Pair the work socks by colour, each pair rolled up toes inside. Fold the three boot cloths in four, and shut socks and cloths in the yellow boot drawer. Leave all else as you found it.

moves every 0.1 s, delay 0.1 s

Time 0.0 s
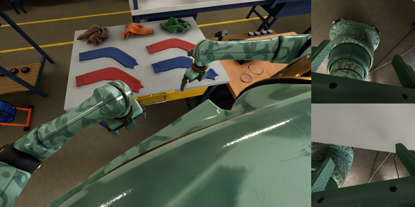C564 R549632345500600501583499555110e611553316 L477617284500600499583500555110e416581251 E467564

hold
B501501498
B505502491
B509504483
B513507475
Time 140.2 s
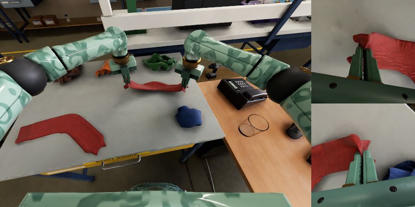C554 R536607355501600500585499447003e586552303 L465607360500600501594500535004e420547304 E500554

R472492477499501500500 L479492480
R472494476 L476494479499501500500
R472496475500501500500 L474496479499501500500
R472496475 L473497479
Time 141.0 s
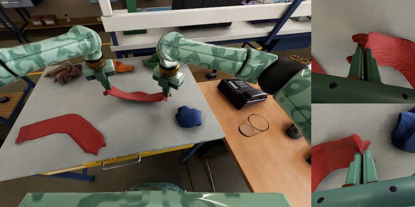C554 R510601333501600500583499444003e576547306 L443602342500600500595500532004e391543289 E500554

R474498474e483500503 L470499478499501500500
R474499474 L469499479499501500500
R474499474 L469499479
R474499474500501501500 L469499479
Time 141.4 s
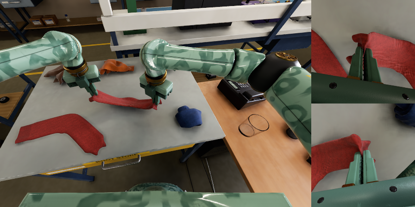C554 R500601323501600500582499443003e570546307 L432601334501600500595499531004e383543281 E500554

R475499474 L469499480500501501500
R476499475 L471499481
R481499480 L477500484499501500500
R487500486 L483500488
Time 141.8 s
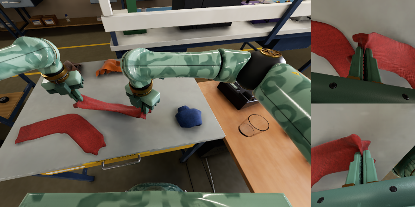C554 R488601311500600500582500443003e560544308 L417601325500600500596500529004e373541266 E500554

R494500493 L491500494
hold
hold
hold
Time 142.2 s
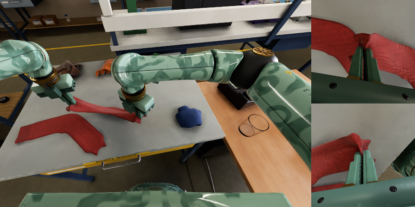C554 R486601309500600500582500443003e558544308 L414601322500600500596500529004e372541264 E500554

R500499500500501499500
hold
R500500500500500500500 B499504500
B498512500
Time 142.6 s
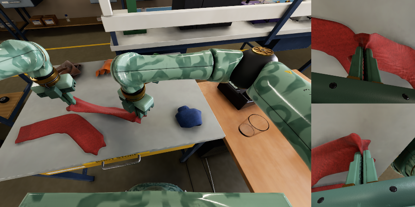C554 R486600309501600500581499442003e558544308 L414601322500600500596500529004e372541264 E500554

B496521500
B494529500
B493536500
B492541499
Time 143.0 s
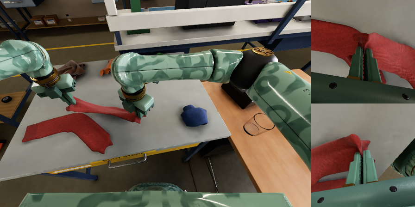C554 R486601309500600500582499442003e558544308 L414601322500600500596500529004e371541264 E500554

B492544499
B492546500
B491545500
B491542500
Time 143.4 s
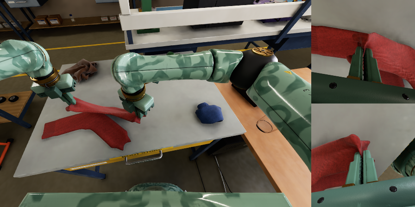C554 R486601309500600500582499442003e558544308 L414601322500600500596500529004e372541264 E500554

B493538500
L501499500 B494532500
B495525500
B497516500
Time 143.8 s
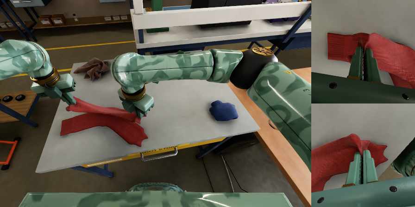C554 R486601309501600500582499442003e558544308 L414601323500600500596500529004e372541264 E500554

R502499499 B499507500
hold
hold
hold
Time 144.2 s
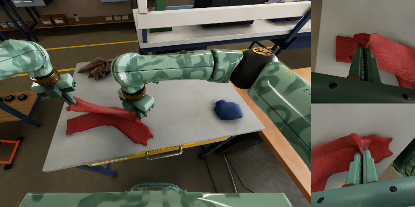C554 R486601309500600500582499442003e558544308 L414601323500600500596500529004e371541264 E500554

hold
hold
hold
R501503499 L498503499
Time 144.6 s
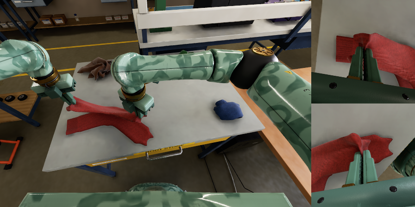C554 R486601309500600500582499442003e558544308 L414601323500600500596500529004e372541264 E500554

R502507498 L496507498
R502511497 L495510497
R503513496 L494513497
R503514493 L495514496
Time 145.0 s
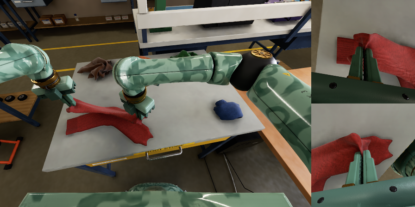C554 R486604308500600500582499442003e559547307 L412605322500600500596500529004e371543263 E500554

R502514492 L497514494
R502512490 L500512492
R502511488 L502511491
R502510487 L504510489
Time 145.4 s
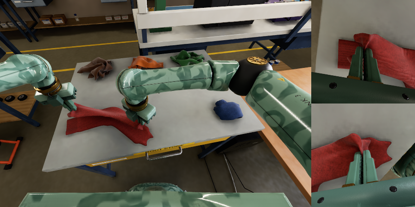C554 R487610305500600500582499442003e559550307 L411610320500600500596500529004e370544261 E500554

R501510487 L504510487
R500510487 L505510487
R499510488e499511497 L504510488
R499511490 L505511489
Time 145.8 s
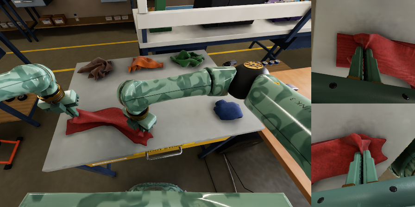C554 R488614300501600500582499442003e559553306 L413615315500600500596500529004e370545259 E500554

R498511492 L505511490
R498509494 L504509492
R498506496 L502506494
hold
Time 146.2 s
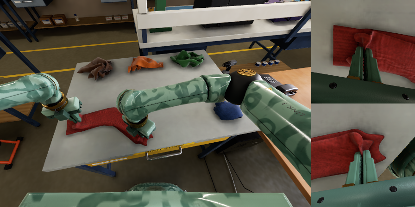C554 R487619296501600500582499442003e558557305 L415620310500600500596500529004e369547257 E500554

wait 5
L500500500
hold
hold
hold
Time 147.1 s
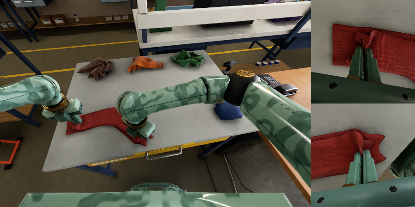C554 R487620296500600500582499442003e558557305 L415621310500600500596500529004e369547257 E500554

R501500499501500501537 L499499498501500500540
L497498497501500500540
R501499500 L497497497500501501540
L497498497500501501519
hold
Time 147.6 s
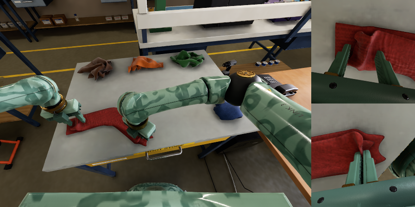C554 R487620296500600501582501442003e559558305 L414620309500600500596500529049e369546256 E500554

L500499499
hold
hold
hold
hold
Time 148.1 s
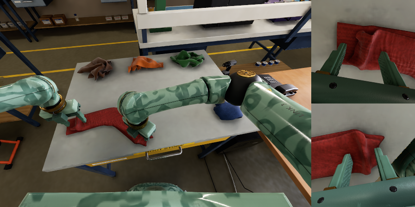C554 R487620296500600500582501442040e559558305 L414620309500600500596500528058e368546256 E500554

hold
hold
R499499499
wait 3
R502496501500499500500 L500500499
R503491502 L500501499
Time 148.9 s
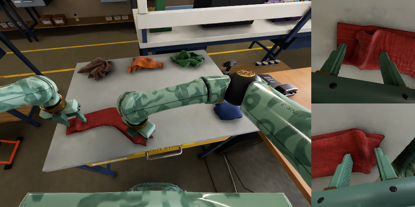C554 R487619296500600500582501442040e558557305 L414620309500600500596500528058e368546256 E500554

R504487504500498500500 L500502500
R504485505500497500500 L500503500500499500500
R504483505 L500503499
R505483505499498500500 L500502499
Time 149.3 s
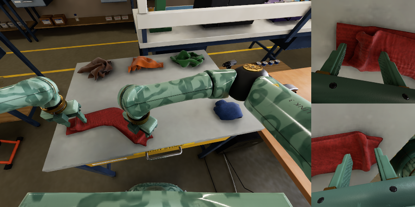C554 R489613298499600501584501445040e561552306 L414621309500600500596500529058e369546256 E500554

R506483505499497499500 L500502500500500499500
R505484505 L500503500
R503487504500498500500
R502491502 L500501499
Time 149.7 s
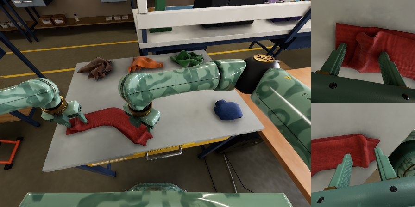C554 R490607300500600500585500448040e562548307 L414622309501600500596499529058e369547256 E500554

R502495501
hold
L500500500
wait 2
L500501500
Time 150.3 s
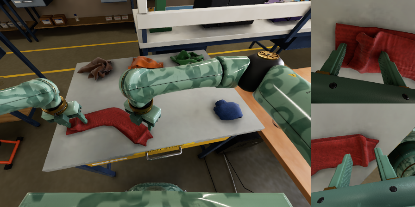C554 R491605301500600500586500449040e563546308 L414622309501600500596499529058e369547256 E500554

L500502500
hold
L500502499
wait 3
L500502500500500501493
hold
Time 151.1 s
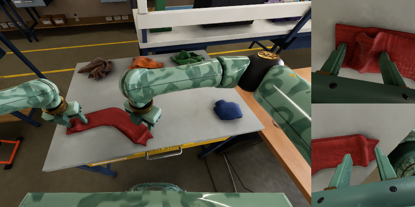C554 R491605301500600500586500449040e563546308 L414623309501600501596499529058e369547256 E500554

hold
hold
hold
hold
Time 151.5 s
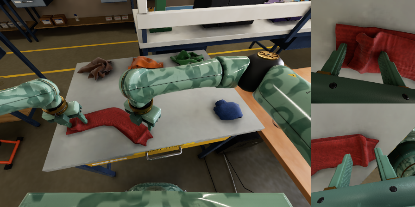C554 R491605301500600500586500449040e563546308 L414623309501600501596499529051e369547256 E500554

L499502499499500500493
hold
L499502499500500501493
hold
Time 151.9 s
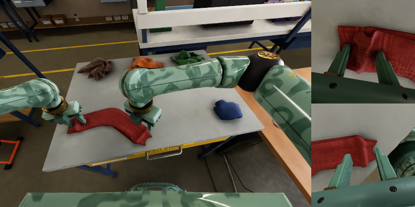C554 R491605301500600500586500449040e563546308 L414623309501600500596499529038e369547256 E500554

L499502499500500501493
hold
L499503499499500500493
hold
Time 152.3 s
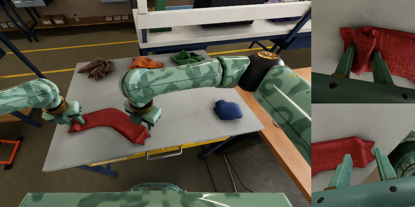C554 R491605301500600500586500449040e563546308 L414623309501600500596499529025e368547256 E500554

L500502499500500501493
hold
L499503499500500501493
hold
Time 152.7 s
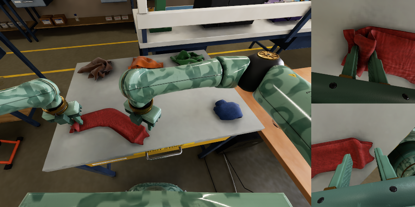C554 R491605301500600500586500449040e563546308 L414623309500600501596500529013e369547256 E500554

L499502499499500500495
hold
L499503499500500500497
hold
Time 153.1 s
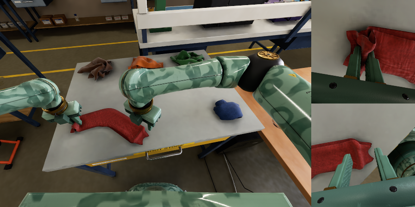C554 R491605301500600500586500449040e563546308 L414623309501600500596499529008e368547256 E500554

hold
L500502499
L500502499500500501497
hold
hold
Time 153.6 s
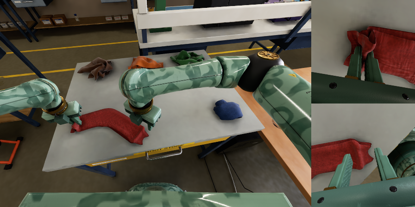C554 R491605301500600500586500449040e563546308 L414622309500600501596500529007e369547256 E500554

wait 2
R499500500
R498500502501498501500
R497500505503496502500
R496500509504495503500
R494500512505494504500
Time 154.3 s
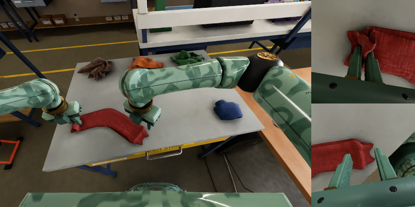C554 R490605302498600503588503452040e563548307 L414622309500600501596500529007e369547256 E500554

R493499515507492504500
R492498519508490505500e503503500
R491498522510488506500e504503500
R490497525512486506500e505505499
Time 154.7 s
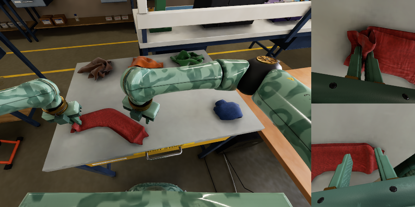C554 R487605309492599510592512463040e564549307 L414622309500600501596500529007e369547256 E500554

R489494528514485505500e505506498
R489492531517484505500e505507498
R490491533519482504500
R490488536521481502500
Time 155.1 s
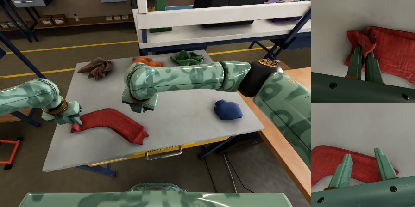C554 R483602321480594527596524488040e566551307 L414622309500600501596500529007e369547256 E500554

R491484538524480501500
R493481540527479499500e508509497
R495478541530479496500e508511496
R497474541532479493500e508511496
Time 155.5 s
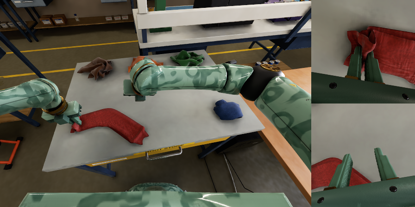C554 R479595339466578552593520530040e570555305 L414622309500600501596500529007e368547256 E500554

R499471540535480489500e508511496
R502468539537481486500e509511496
R505465536539482483500e510511495
R508463533541485479500e510512494
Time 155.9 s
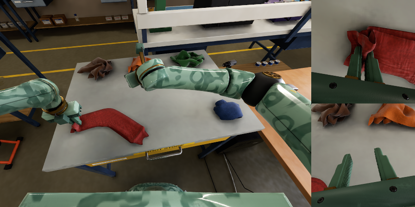C554 R479582356459551575580480557040e573559304 L414622309500600501596500529007e369547256 E500554

R510460530543487475500e509512494
R512460525543490471500e509512494
R514461520544493467500e510512494
R514461515545496464500e510513493
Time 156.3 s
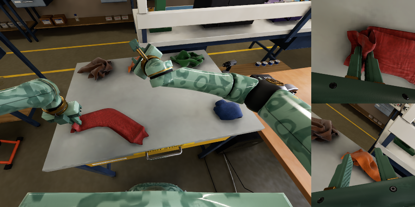C554 R484566368457516589549421537040e577564302 L414622309500600501596500529007e369547256 E500554

R514463510546499461500e509513492
R514465506546503459500e510512492
R513470501546506457500e509512492
R512474497546509455500e510512491
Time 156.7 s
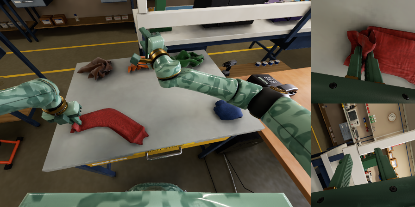C554 R489550372456480588492404474040e582568298 L414622309500600501596500529007e368547256 E500554

R510479493545512455500e509511491
R508485491545515454500e509510491
R506491490545517453500e509510491
R505497489544519454500e509510491
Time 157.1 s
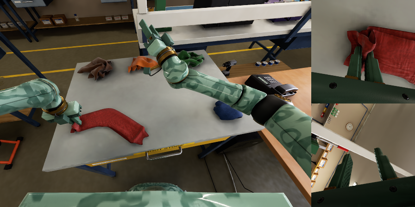C554 R493543370451459577437455436040e585571296 L414622309500600501596500529007e369547256 E500554

R504502490543520454500e509509491
R502507491543521454500e509508492
R502512492542521455500e509508492
R503517494541521456500e509507491
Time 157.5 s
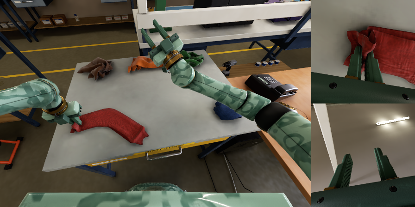C554 R495543366440452564421546460040e589575292 L414622309500600501596500529007e369547256 E500554

R503520496540520457500e508506491
R504523498538519458500e508505492
R506525501537519459500e508504493
R507527503536518460500e508504493
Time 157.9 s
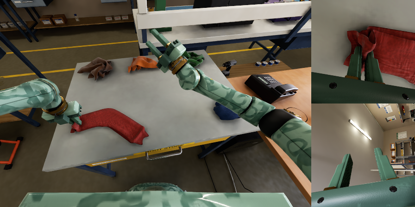C554 R496552364429459557466591524040e592578288 L414622309500600501596500529007e368547256 E500554

R509526505533516462500e507504493
R510526506530514464500e507504493
R512526507530513465500e507503494
R512524507527512467500e506503494
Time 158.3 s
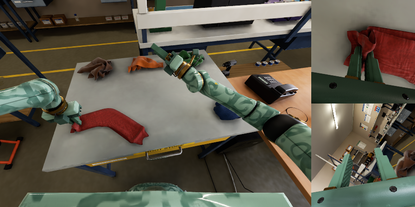C554 R501565367423474559533562571040e596581284 L414622309500600501596500529007e368547256 E500554

R513523507525511469500e505503494
R514520507522510472500e505502494
R514519508520509474500e504502495
R513517507517507476500
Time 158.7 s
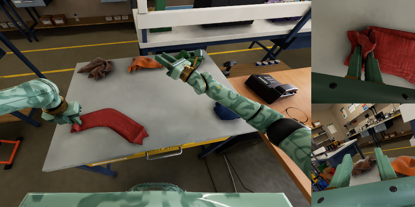C554 R507575370424487564563511577040e598582282 L414622309500600501596500529007e368547256 E500554

R512514506514506479500
R510511506513505482500
R509509505511504486500
R508507504508504489500
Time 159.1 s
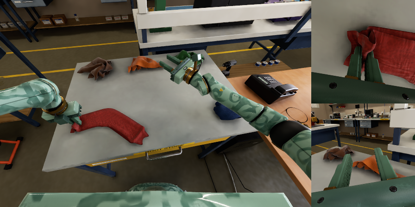C554 R511581373427494568567478570040e599582281 L414622309500600501596500529007e368547256 E500554

R506505502505503492500
R503503501503501495500
hold
hold
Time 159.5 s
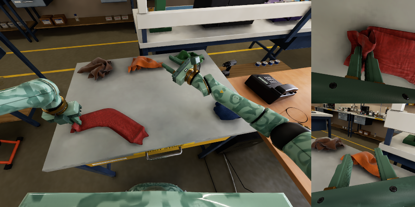C554 R514583374429497571566463565040e600582280 L414622309500600501596500529007e368547256 E500554

hold
E498489
E493468
E489448
E488443
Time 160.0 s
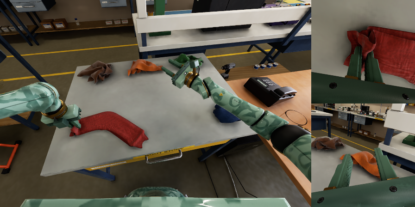C552 R513584374428497570566463566040e600583280 L413623307500600501595500530007e368548254 E500552

E492459
hold
hold
hold
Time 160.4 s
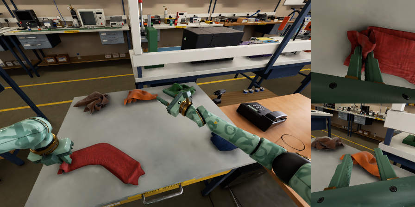C541 R507588371426497567563463568040e597587282 L410627301500600501594500534007e367552246 E497541

hold
hold
hold
R500500500500500500540 L502494500500499499500
R500500500500500500540 L505484501501498498500
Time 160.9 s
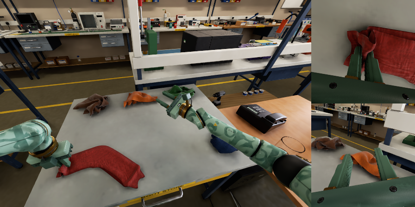C540 R507588371426497567563463568041e597587282 L410627301500600501594500534007e367552245 E497540

R500499499500500500540 L509474503502497497500
R500499499500500500529 L512468503503496497500
L514465504504496496500
L516465504504496496500
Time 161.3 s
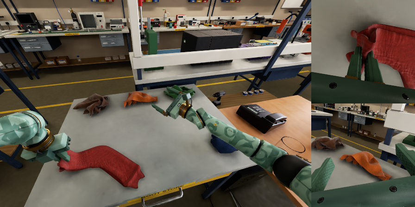C540 R507588371426497567563463568109e597587282 L415614302505600505592493539007e367548244 E497540

L517466505504496495500
L518467506505497493500
L519467507505496493500
L521468508505496493500
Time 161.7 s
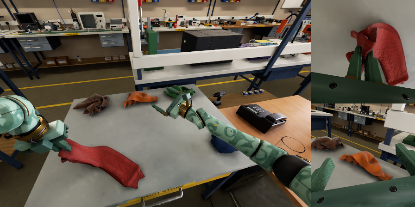C540 R507588371425497567563463568109e597587282 L423599305513598513588482544007e367545244 E497540

L522469509505496493500
L522469509505496493500
L522468509506496493500
L522470510506497494500
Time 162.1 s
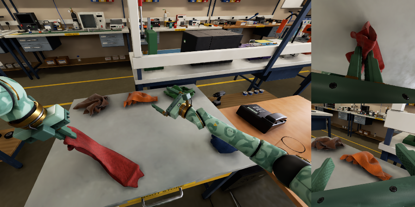C540 R507588371426497567563463568109e597587282 L431587309521596521584472547007e367543247 E497540

L523470511505497494500
L523470511505496493500
L523469511506496493500
L522470511506496493500
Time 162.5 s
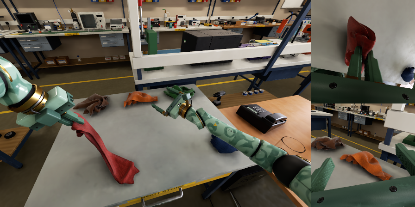C540 R507588371426497567563463568109e597587282 L442572314529591531577459549007e370539255 E497540

L522470511505496493500
L522470511505496493500
L522469512505495493500
L520469513505494493500
